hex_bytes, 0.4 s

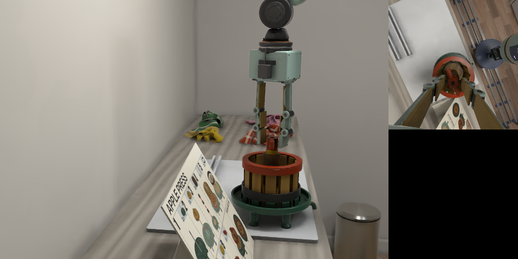R 217 312 1264, 0 100 0, 76 0 -65, 56. Base. Camera 558, 0 22 97, 100 1 0

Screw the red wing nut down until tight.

8008027A5800800800AEC800800800
